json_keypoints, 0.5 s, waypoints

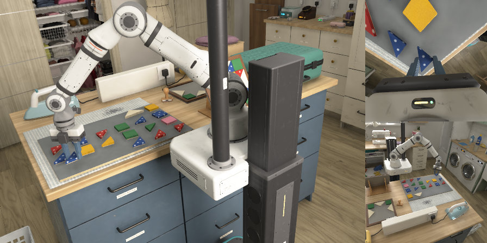R 356 500 56, 0 0 -100, -67 -75 0, 35. Base. Camera -760 692 683, 77 -46 -45, -55 -83 -8
{"arm": {"points": [356.0, 500.6, 176.0, 374.1, 520.5, 55.9, 337.7, 479.7, 56.1]}, "base": [0.0, 0.0, 0.000]}

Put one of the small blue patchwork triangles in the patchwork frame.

{"arm": {"points": [419.2, 331.2, 190.7, 441.3, 343.3, 70.5, 396.1, 318.1, 70.8]}, "base": [-0.1, 0.0, 0.000]}
